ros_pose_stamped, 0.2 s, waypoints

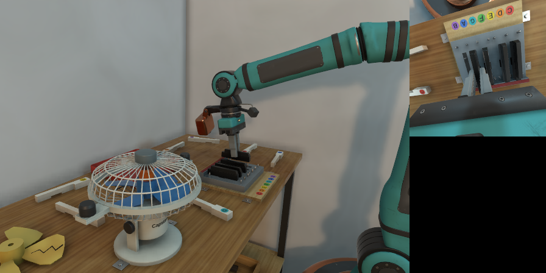R 522 -56 80, -17 3 -99, 18 98 0, 11. Camera 344 803 373, 30 -91 -27, -95 -32 2
pose: {position: {x: 0.5217, y: -0.0559, z: 0.0804}, orientation: {x: -0.089, y: -0.992, z: -0.006, w: 0.084}}
gripper: {position: 0.0112}

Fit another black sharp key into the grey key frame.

pose: {position: {x: 0.5226, y: -0.0561, z: 0.0694}, orientation: {x: -0.083, y: -0.993, z: -0.006, w: 0.084}}
gripper: {position: 0.0002}
